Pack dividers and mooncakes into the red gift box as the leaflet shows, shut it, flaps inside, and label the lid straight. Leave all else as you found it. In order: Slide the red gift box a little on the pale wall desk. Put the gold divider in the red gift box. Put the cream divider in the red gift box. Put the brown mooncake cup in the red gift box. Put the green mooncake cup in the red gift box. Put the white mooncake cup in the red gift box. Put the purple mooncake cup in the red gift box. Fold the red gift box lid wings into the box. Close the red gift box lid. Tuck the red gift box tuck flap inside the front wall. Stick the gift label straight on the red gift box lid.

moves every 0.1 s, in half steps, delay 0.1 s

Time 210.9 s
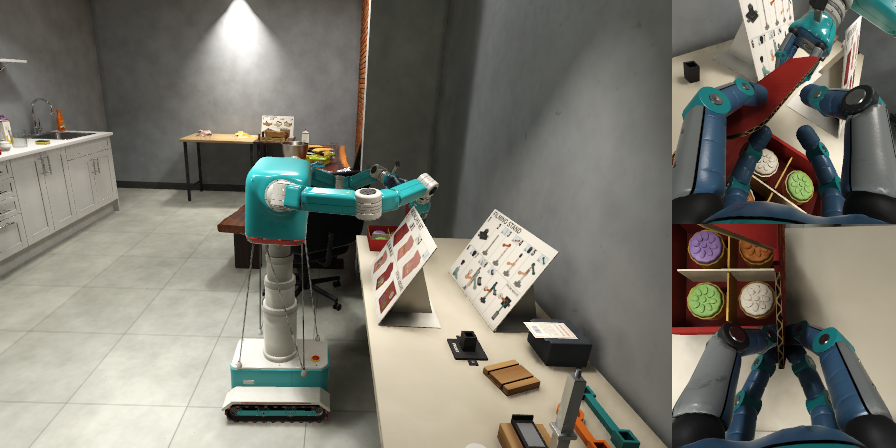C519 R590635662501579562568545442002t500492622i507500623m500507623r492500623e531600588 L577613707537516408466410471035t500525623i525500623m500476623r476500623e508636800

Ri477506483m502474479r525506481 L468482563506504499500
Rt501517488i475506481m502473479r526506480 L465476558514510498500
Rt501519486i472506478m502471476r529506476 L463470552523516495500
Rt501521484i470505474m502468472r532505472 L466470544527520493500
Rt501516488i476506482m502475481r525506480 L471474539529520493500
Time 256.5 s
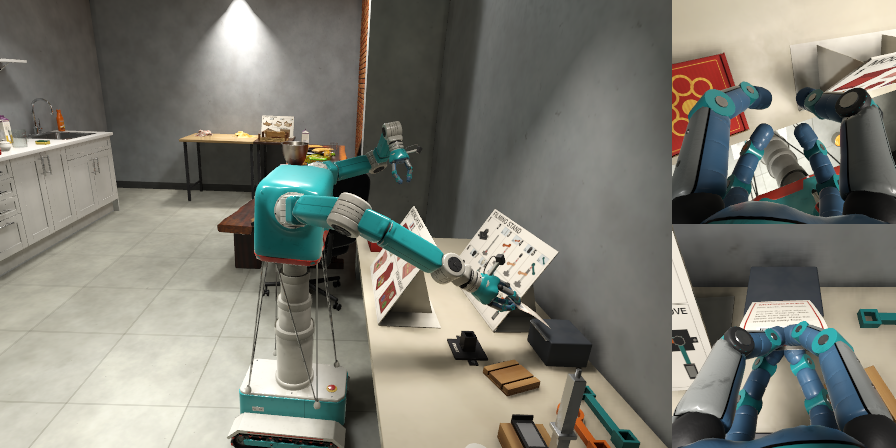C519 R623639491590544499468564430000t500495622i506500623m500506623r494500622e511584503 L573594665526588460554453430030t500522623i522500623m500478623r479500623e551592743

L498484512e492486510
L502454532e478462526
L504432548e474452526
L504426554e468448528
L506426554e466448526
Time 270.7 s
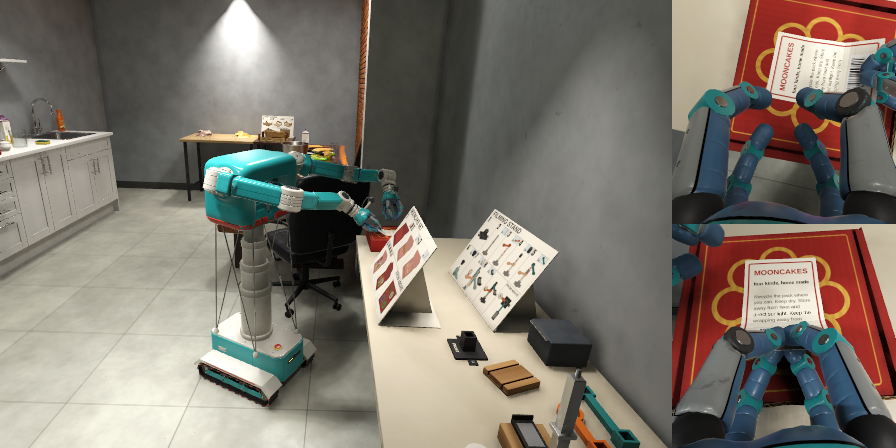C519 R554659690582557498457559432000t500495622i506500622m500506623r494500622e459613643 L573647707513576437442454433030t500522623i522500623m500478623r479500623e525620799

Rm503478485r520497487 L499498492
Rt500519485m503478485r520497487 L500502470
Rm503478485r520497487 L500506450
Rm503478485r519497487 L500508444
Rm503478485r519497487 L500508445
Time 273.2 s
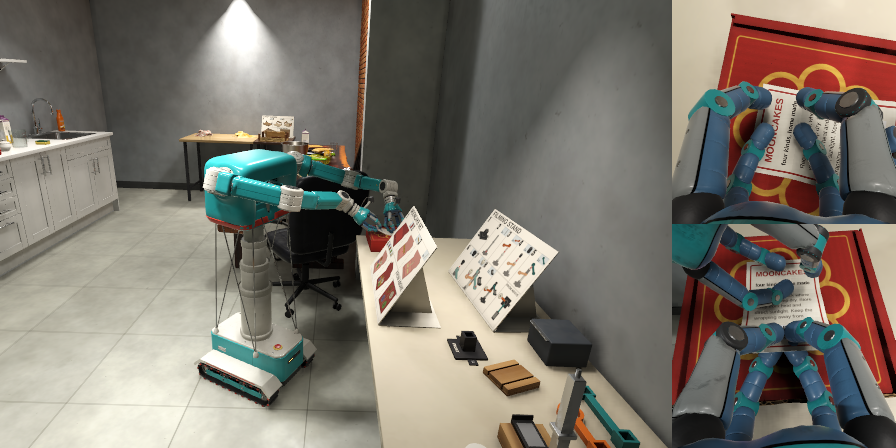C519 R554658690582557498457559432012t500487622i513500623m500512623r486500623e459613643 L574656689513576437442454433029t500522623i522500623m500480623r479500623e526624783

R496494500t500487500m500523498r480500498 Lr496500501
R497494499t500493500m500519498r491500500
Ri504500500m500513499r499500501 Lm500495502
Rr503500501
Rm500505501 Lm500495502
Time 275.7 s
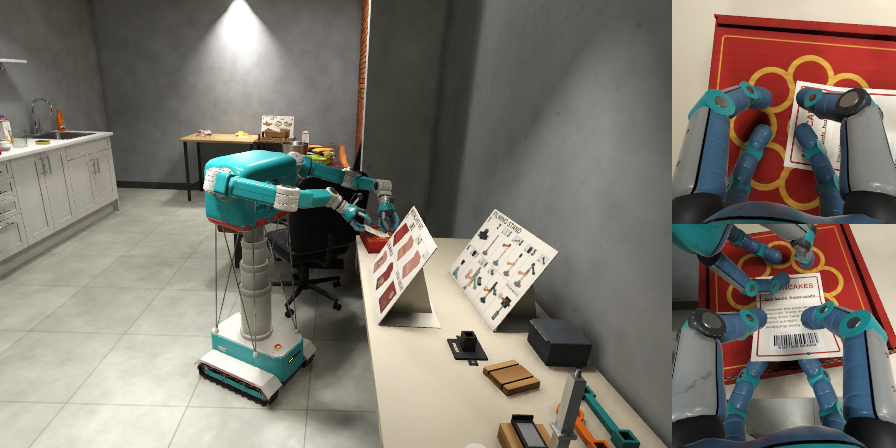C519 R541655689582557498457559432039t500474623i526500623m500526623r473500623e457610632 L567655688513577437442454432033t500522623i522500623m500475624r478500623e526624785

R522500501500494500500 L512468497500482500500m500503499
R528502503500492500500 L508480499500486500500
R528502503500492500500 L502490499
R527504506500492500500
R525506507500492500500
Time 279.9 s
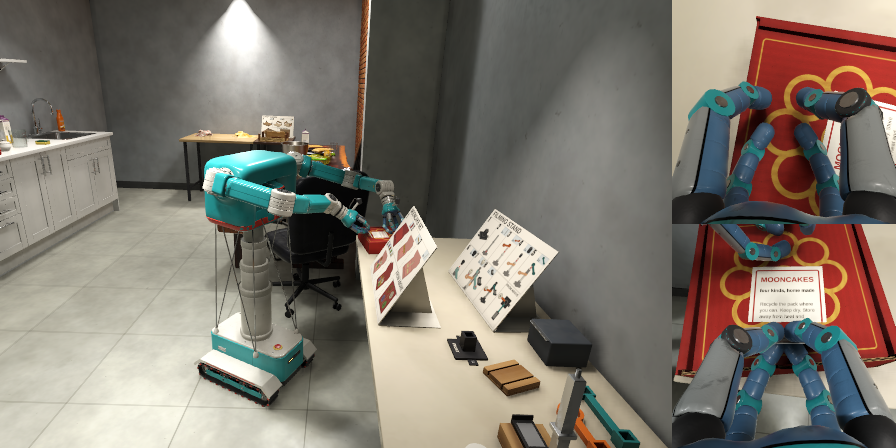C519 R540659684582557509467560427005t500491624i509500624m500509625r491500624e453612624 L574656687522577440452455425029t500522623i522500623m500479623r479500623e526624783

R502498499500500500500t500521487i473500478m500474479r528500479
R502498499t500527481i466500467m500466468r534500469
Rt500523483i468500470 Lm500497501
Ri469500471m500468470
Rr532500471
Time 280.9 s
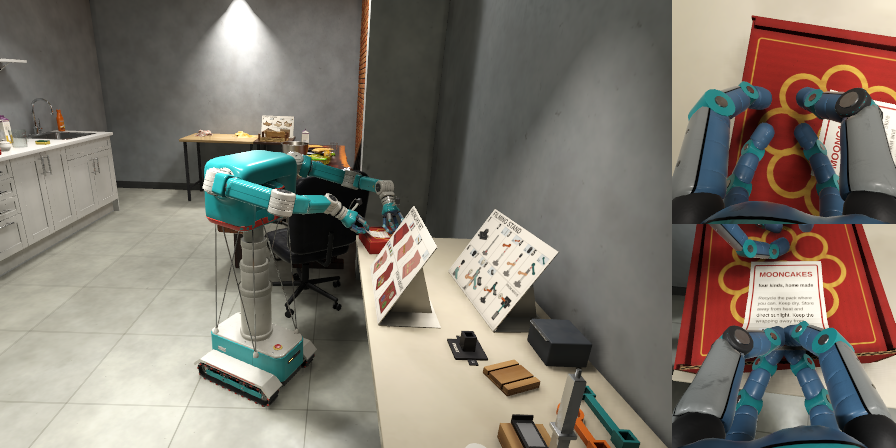C519 R540659684581557509467560427000t500494622i506500622m500506622r494500622e453612624 L574656687522577440452455425029t500522623i522500623m500479623r479500623e526624783

R507490501
R512482502e505482507
R514478503 Lm500496502
R512482502
R512482502
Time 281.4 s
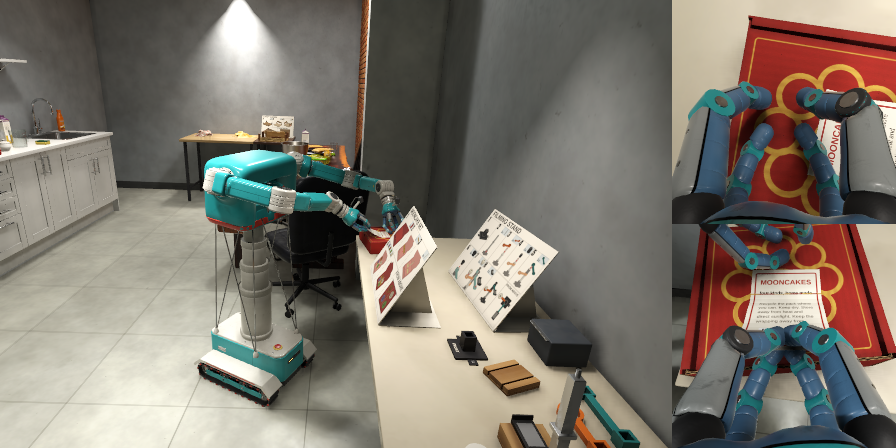C519 R542656684582557509467560427000t500494622i506500622m500506622r494500622e454609625 L574656687522577440452455425030t500522623i522500623m500478623r479500623e526624783

R512482503
R512482503t499519486i471500475m499471474r530500474 Lm500496501
R510482502t499516489i475500480m499475480r526500479
R510480502t499514491i477500482m498476482r525500481
R508478503t499517488i474500479m498473478r528500477
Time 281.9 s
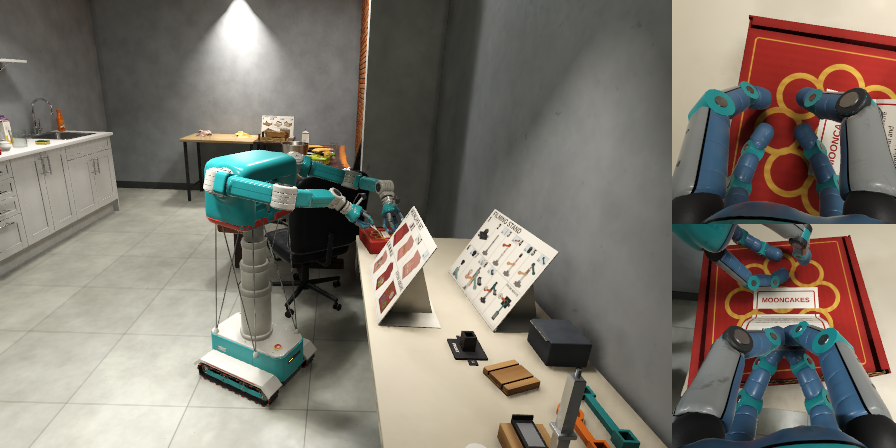C519 R545653684582557509466560427000t500494622i506500622m500506622r494500622e455607627 L574656687522577440452455425029t500522623i522500623m500479623r479500623e526624783

R508476503t499519486i471500475m499470474r531500473
R505480502t499520485i470500473m499469472r532500471 Lm500495502
R505488502t499520485m498469472
Rt499518487i473500477m498472476r529500475
Rt499514491i477500483m498476482r525500481 Lm500495502
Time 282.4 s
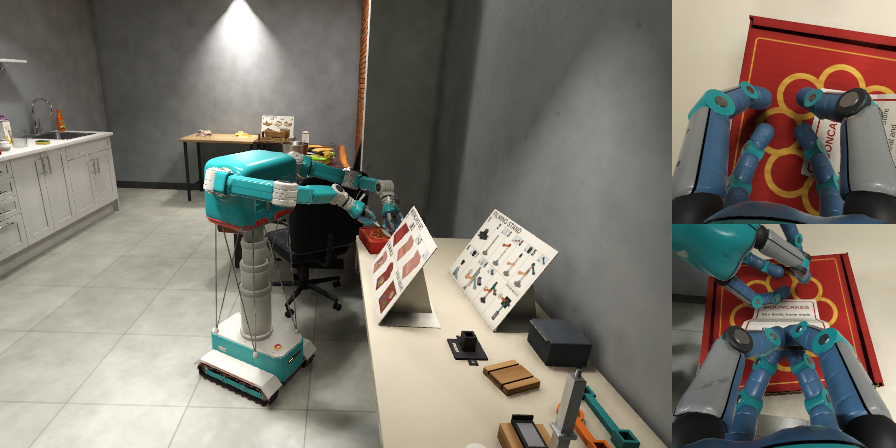C519 R547648685582557509467560427000t500494622i506500622m500506622r494500622e455604628 L574656687521577440452455425029t500522623i522500623m500479623r479500623e526624783

Rt499514491m498476482
Rt499515491i477500482m498476482r525500480
Rt499515491m498476482
R500494500t499515490m498476482 Lm500494502
R504488500t499515490m498476482
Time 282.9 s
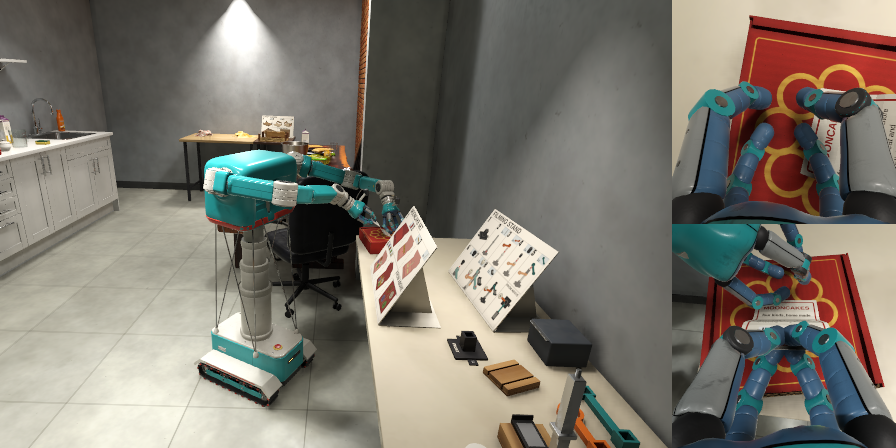C519 R547648685582557509467560427000t500494622i506500622m500506623r494500622e455604628 L574656687522577440452455425029t500522623i522500623m500479623r479500623e526624783

R507484501t499515490m498476482r526500480
R505484502t499515490m498476482
R505484502t499515490m498476481
R507482501t499515490m497476481
R507482501t499515490m497476481
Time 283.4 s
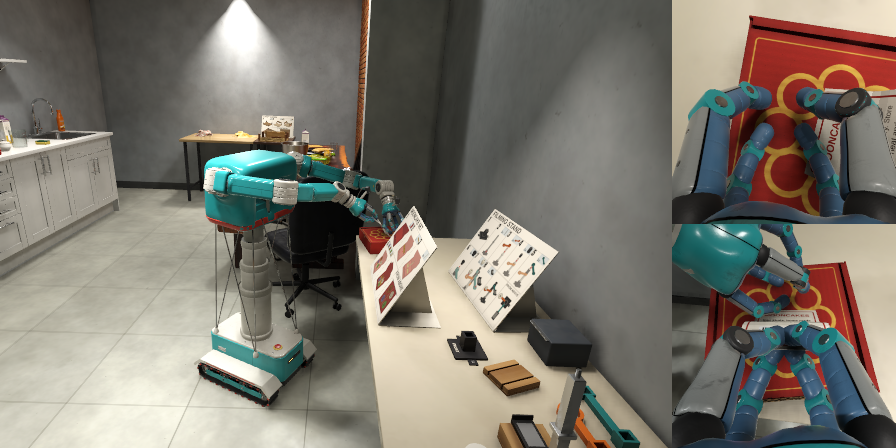C519 R549645685582557509467560427000t500494622i506500622m500506623r494500622e456602629 L574656687522577440452455425030t500522623i522500623m500479623r479500623e526624783

R504484500t499515490m497476481
R503484501t499515490m497476481r526500479
R503484503t499515490i477499482m497476481
R505484502t499515490i477499482m497476481
R503484501t499515490i477499482m497476481
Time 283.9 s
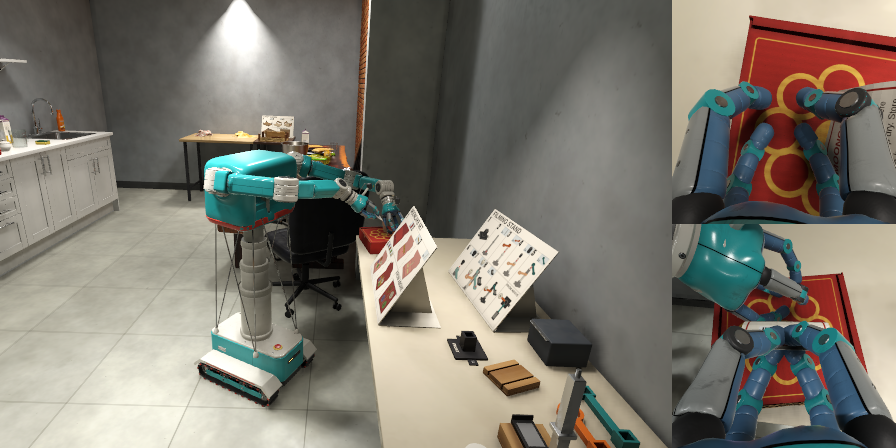C519 R551641685582557509467560427000t500494622i506500622m500506622r494500622e456600630 L574656687522577440452455425030t500522623i522500623m500479623r479500623e526624783

R503484501t499515490i477499482m497476481 Lm500493502
R503486501t499515490i477499482m497476482
R503488501t499515490i477499482m497476482
Rt499515490i477499482m497476482
Rt499515490i477499482m497476482
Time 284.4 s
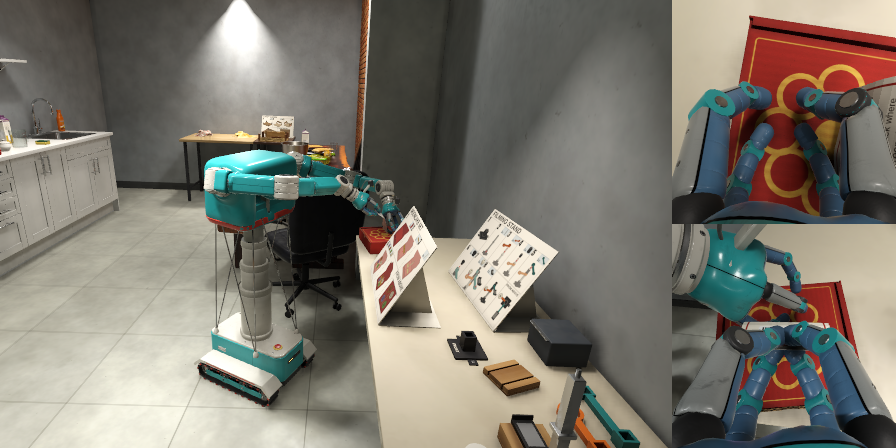C519 R552638685582557509467560427000t500494622i506500622m500506623r494500622e457598631 L574656687522577440452454425030t500522623i522500623m500479623r479500623e526624783

Rt499515490i477499482m497476482
Rt499515491m497476482
R494498501t499515491m497476482 L502496504
R487498499t499515491m497476482 L505488507500498500500
R481498497t499515490i477499483m497476482 L508482508
R479498496t499515490i477499483m497476482 L508478508
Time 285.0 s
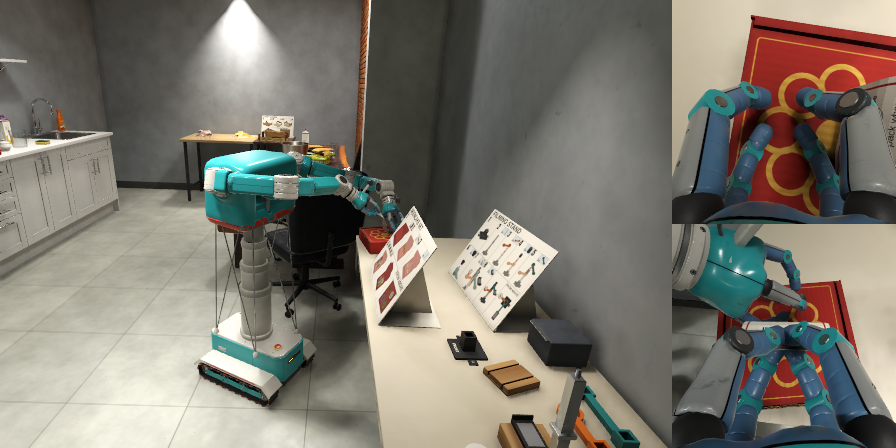C519 R550638685582557509467560427000t500494622i506500622m500506623r494500622e456598629 L574655688522577440452455425034t500522623i522500623m500474625r479500623e526623783

R477498497t499515490i477499483m497476482 L506476513m500503499
R477498497t499515490i477499483m497476482r527500478 L502476521m500505498
R480500498t499515490i477499483m496476482 L497476529m500505498
R480500498t499515490i477499483m496476482e492492486 L495476535
R484498498t499515490i477499483m496476482e497494493 L497476538m500502500
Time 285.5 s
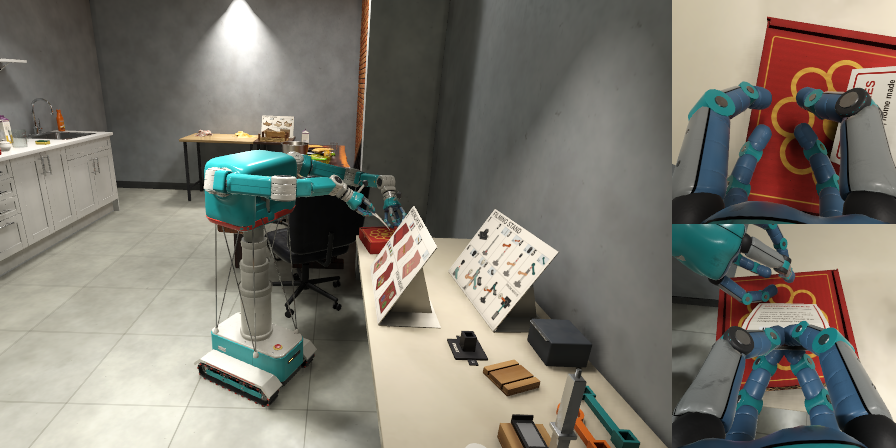C519 R545639684582557509467560427000t500494622i506500622m500506623r494500622e454598626 L575651692522577440452455425032t500522623i522500623m500476623r479500623e527621787

R491496499t499515490i477499483m496476482 L494476537
Rt499515490i477499483m496476482 L495484528
Rt499515490i477499483m496476482 L499486513
Rt499515490i477499483m496476482
R498498501t499515490i477499483m496476482 L498498501
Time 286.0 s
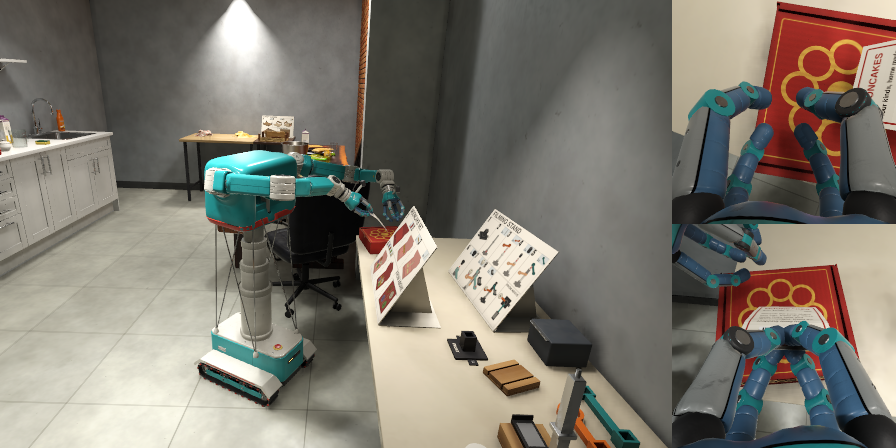C519 R543638684582557509467560427000t500494622i506500622m500506623r494500622e454597624 L575646700522577440452454425030t500522623i522500623m500478623r479500623e526619794

Rt499515490i477499483m496476482
Rt499515490i477499483m496476482
Rt499515490i478499483m496476482r527500477
R496498502t499515490i478499483m496476482
Rt499515490i478499483m496476482
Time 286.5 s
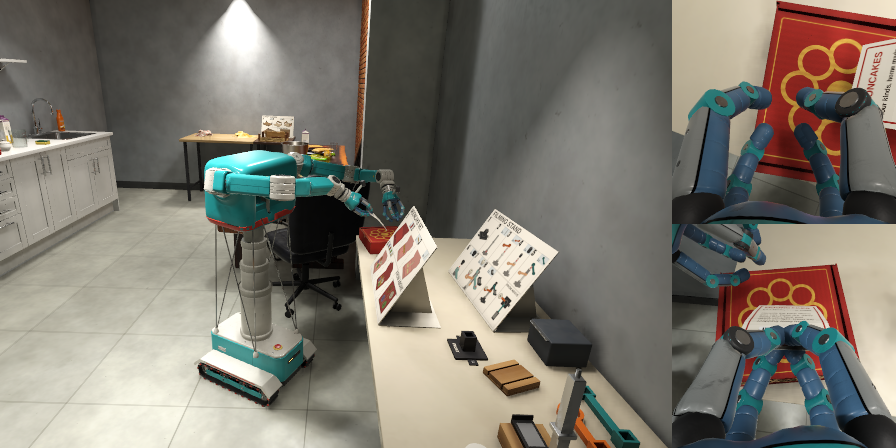C519 R543639684582557509467560427000t500494622i506500622m500506623r494500622e454598624 L575646700522577440452455425030t500522623i522500623m500478623r479500623e526619794

Rt499515490i478499483m496476482
Rt499515490i478499483m496476482
Rt499515490i478499483m496476482
R501498502t499515490i478499483m496476482
R515506504500496500500t499515490i478499484m496476482 L494498502
R529516507500492500500t499515490i478499484m496476482 L489498505
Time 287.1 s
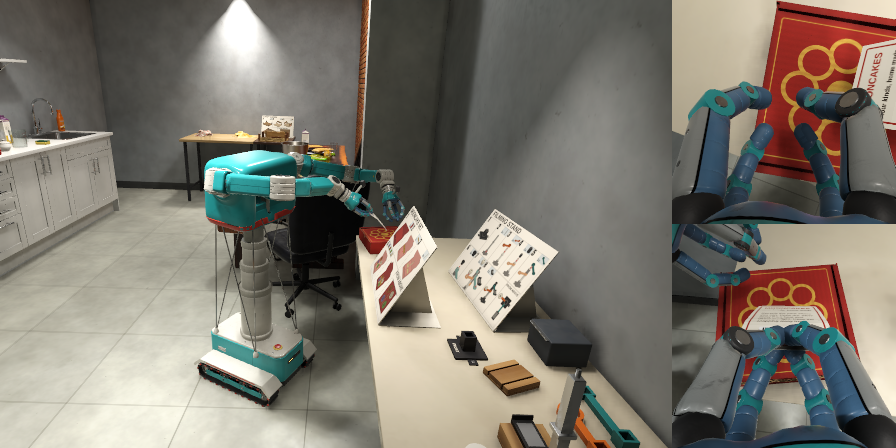C519 R543639684582557510467560427000t500494622i506500622m500506623r494500622e454598624 L574646700522577440452455425030t500522623i522500623m500478623r479500623e526619794

R534520507500490500500t498515490i478499484m496477482r528499477 L488498507
R534520507500490500500t498515490i478499483m496477482 L487498506
R527522506499492498500t498515490i478499483m496477482 L489498505
R517526504t498515490i478499484m496476482 L489498505
R505530502500498500500t498515490i478499484m496476482 L487498506
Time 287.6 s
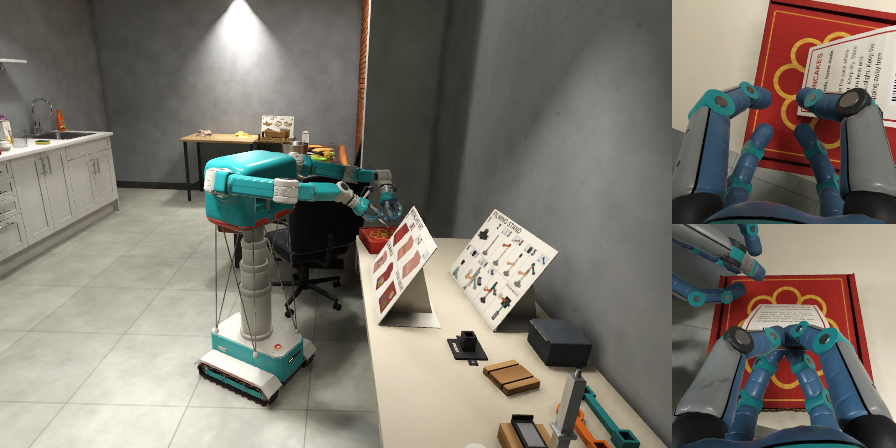C519 R552646686581557516473560424000t500494622i506500622m500506623r494500622e456603630 L572647702522577440452455425030t500522623i522500623m500478623r479500623e526619797

R498532501t498515490i478499484m496477482r528499476 L487498506
R496530502t498515490i478499484m496477482 L487498506
R496528500t498515490i478499484m496477482 L487498506
R494526501t498515490i478499484m496477482 L490498507
R494524501t498515490i478499484m496477482 L490498507
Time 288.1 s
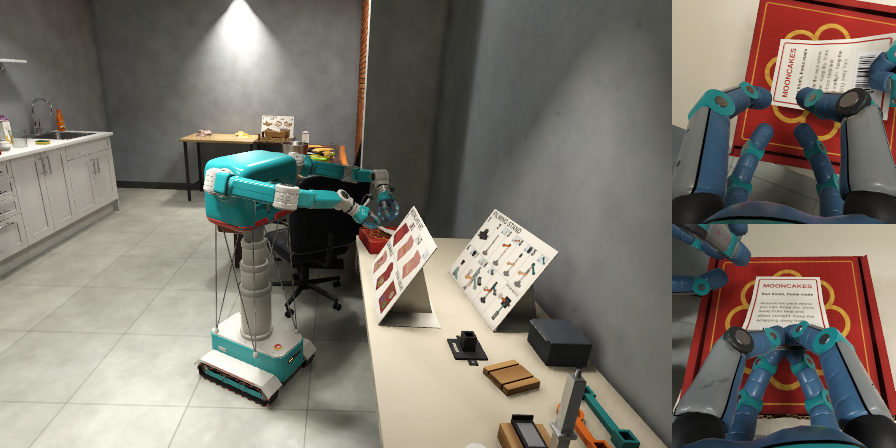C519 R552655686580557516473560424000t500494622i506500622m500506622r494500622e456609630 L569647703522577440452455425030t500522623i522500623m500478623r479500623e525620800

R494524501t498515490i478499484m496477482 L487500506
R493520499t498515490i478499484m496477482e498510501 L489500505
R496512500t498515490i478499484m496477482 L493498503
Rt498516489i477499483m496475481r530499474
Rt498515490i478499484m496477482r528499475
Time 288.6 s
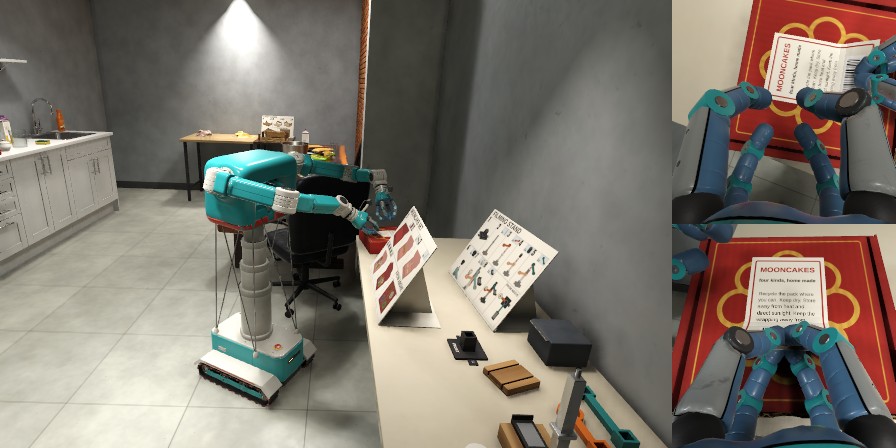C519 R551660685581557516473560424000t500494622i506500622m500506622r494500622e456611630 L567648704522577440452455425030t500522623i522500623m500478623r479500623e524619801

Rt498516489i477499483m496475481r528499476
Rt498515490i478499484m495477482 L498496496
R498494501500498500500t498515490i478499484m495477482 L502500475
R500494500t498514490i479499484m495477482r529499475 L507506451
R499494498500498500500t498515490i479499484m495477482 L510508441
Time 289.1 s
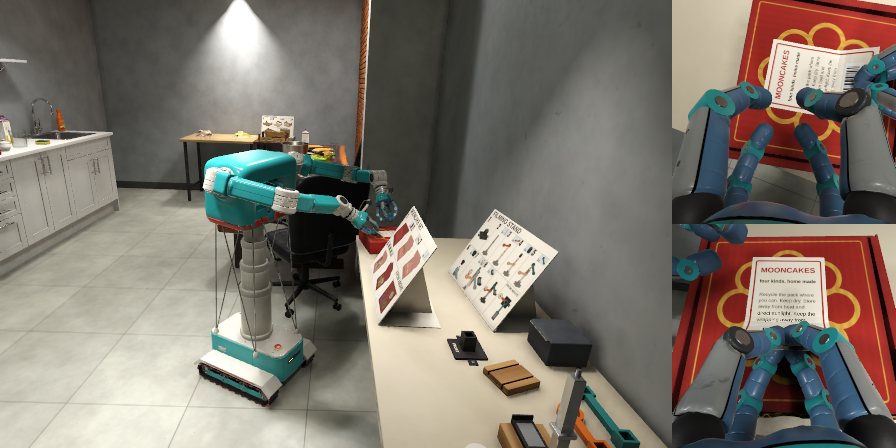C519 R551660685580557517473560424000t500494622i506500622m500506622r494500622e456611630 L567648700522577440452455425030t500522623i522500623m500478623r479500623e525620799

R499494498500498500500t498515490i479499484m495477482r527499477 L510508443
Rt498515490i479499484m495477482r529499475 L508512453
Rt498515491i479499485m495477483r527499477 L505516467
Rt498516489i477499483m495475481r529499474 L503518481
R498496501t498515491i479499485m495477483r529499475 L501516491
